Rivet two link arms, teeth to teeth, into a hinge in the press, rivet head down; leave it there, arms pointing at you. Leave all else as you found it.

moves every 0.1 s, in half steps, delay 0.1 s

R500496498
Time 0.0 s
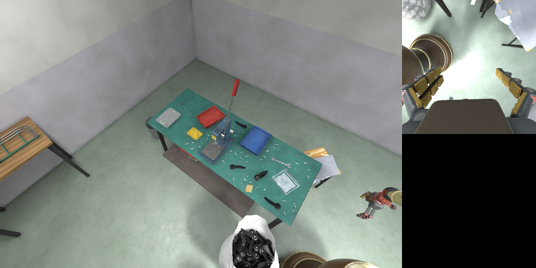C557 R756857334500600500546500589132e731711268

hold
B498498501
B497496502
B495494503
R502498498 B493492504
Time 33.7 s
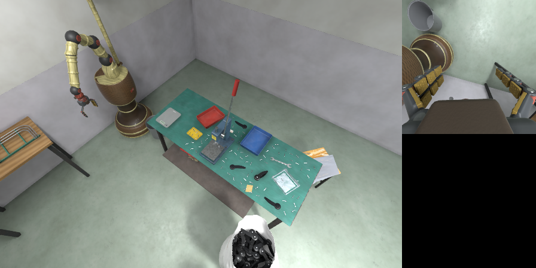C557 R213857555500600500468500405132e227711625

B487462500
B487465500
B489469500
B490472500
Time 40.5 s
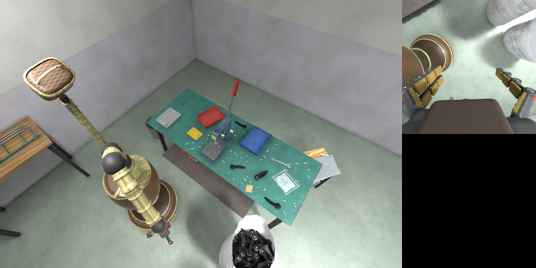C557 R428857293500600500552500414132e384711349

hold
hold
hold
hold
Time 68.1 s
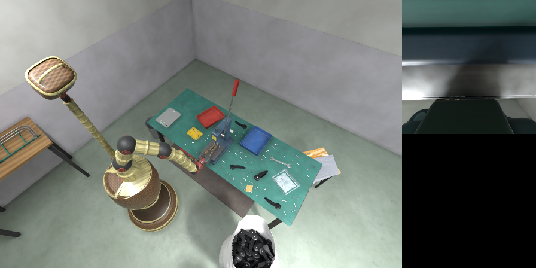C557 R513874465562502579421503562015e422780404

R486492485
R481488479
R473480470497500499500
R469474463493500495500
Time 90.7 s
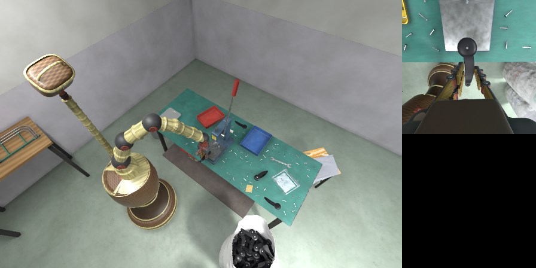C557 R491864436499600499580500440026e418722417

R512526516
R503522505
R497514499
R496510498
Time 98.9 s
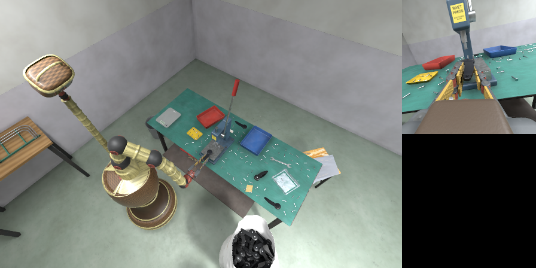C557 R491874436563500578576520439026e410778388

R493478500557504566500
R491480501559504570500
R491482501562504570500
R491482501563504572500
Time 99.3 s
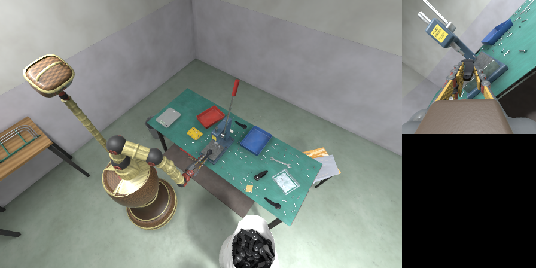C557 R490870436565501576550575457026e411772388

R495488503563504572500
R497490506562504570500
R496496509564506569500
R496496509564508569500
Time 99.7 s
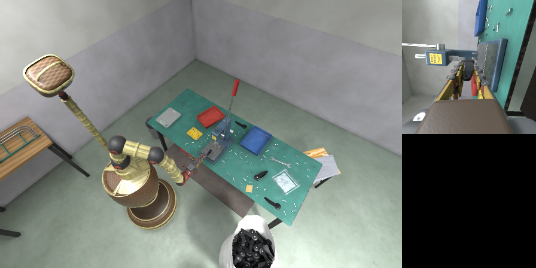C557 R489869437567501574500600498026e415768389

R497498511564508569500
R497496511565506568500
R496496509567508567500
R497498511566508566500
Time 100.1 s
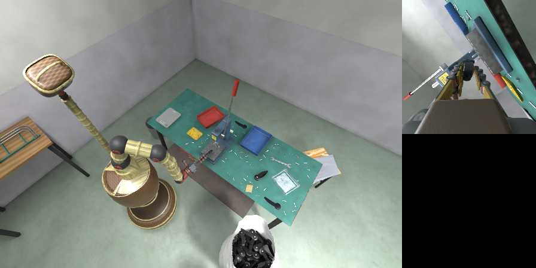C557 R489869439570502571453577544026e418766391

R497498511565508564500
R500498512563508560500
R501502518553508550500
R505504525540506537500
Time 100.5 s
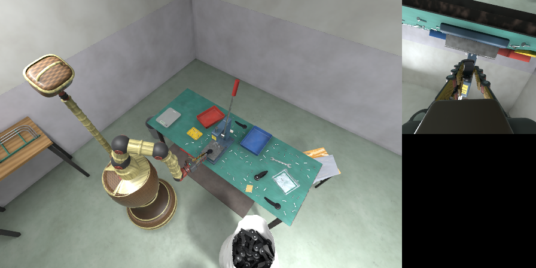C557 R489869442573503568433521571026e421764395

R508508530524502521500
R509508532511500510500
R508506525
R503502517
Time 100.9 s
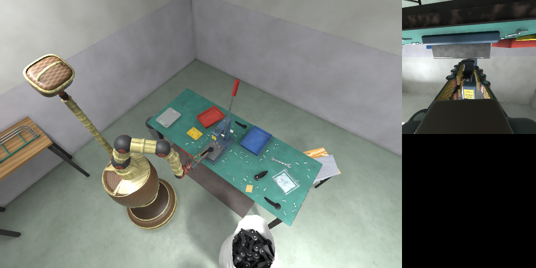C557 R491872448574503567433500574026e424766400

R500500507
Re553496511
R500496500
Re544496509
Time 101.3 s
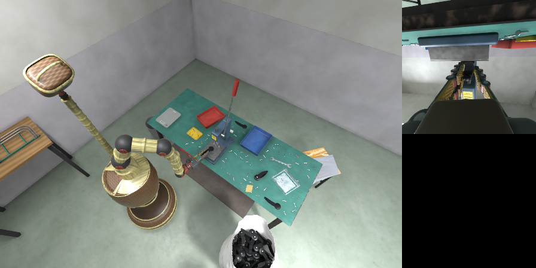C557 R492872449574503567433500574026e425767402

hold
Re527500507
R496496500502500499500
Re519500505
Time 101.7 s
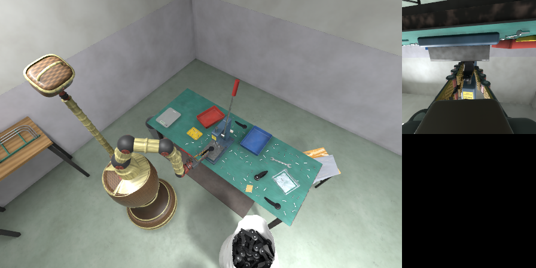C557 R492872449574503567433500574026e428766402

Re519498505
hold
R498496501500500500500
R497496499
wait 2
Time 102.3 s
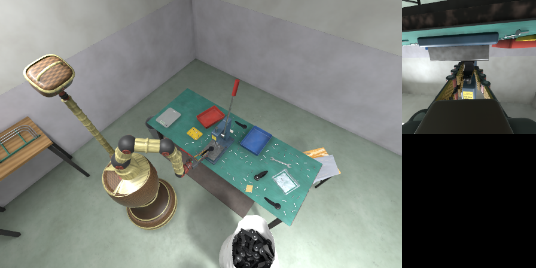C557 R492872449574503567433500574026e430766402

hold
R501494502
R502490503
R507484508501500497500
R511480510502500496500
R519482517
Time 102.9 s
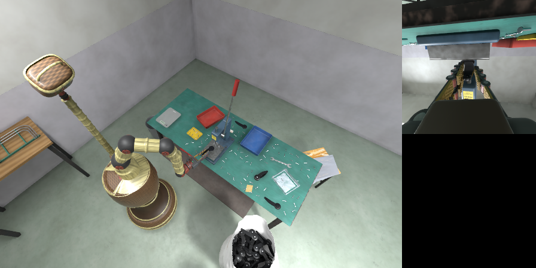C557 R493871450574503567433500574026e430766403

R524486521
R526492524
R525496523
R520498518
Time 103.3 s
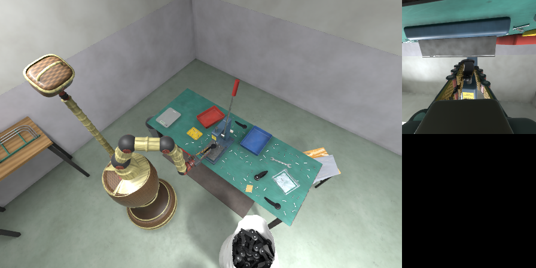C557 R498869454574501567433500574026e430765406

R515498514
R508498509
hold
R498498501
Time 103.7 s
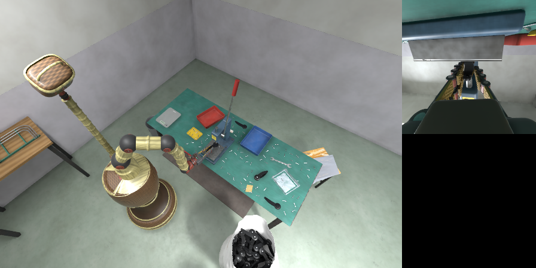C557 R502869457574501567433500574026e431766409

R498496501502500499500
hold
hold
hold
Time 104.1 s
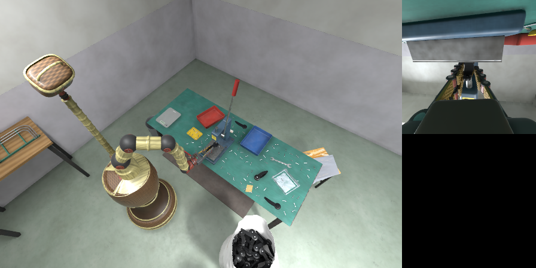C557 R502869458574501567433500574026e431766409

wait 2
R497498499
hold
R497500499
R497500499
R497502499
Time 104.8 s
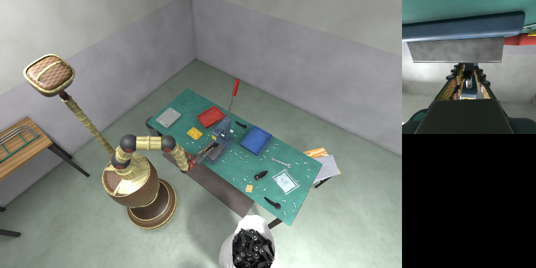C557 R502870458574501567433500574026e431767409

R498502501
R498504501
R497504499
R497506499
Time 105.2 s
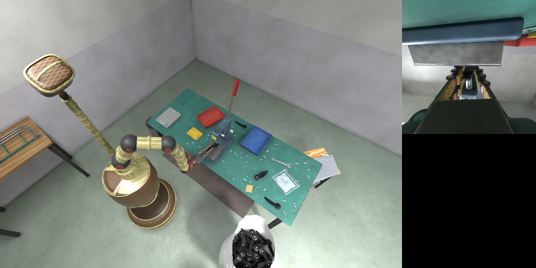C557 R502871458574501567433500574026e432768409

R497508499
R498508501
R498508501
R497508499
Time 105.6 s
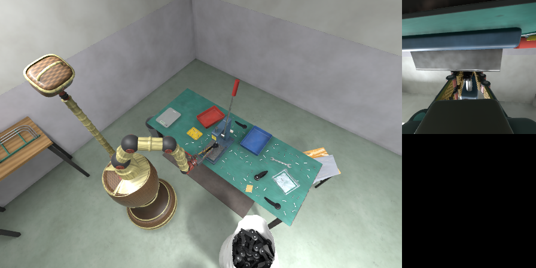C557 R502873458574501567433500574026e432770409

R497508499
hold
R498496501
hold
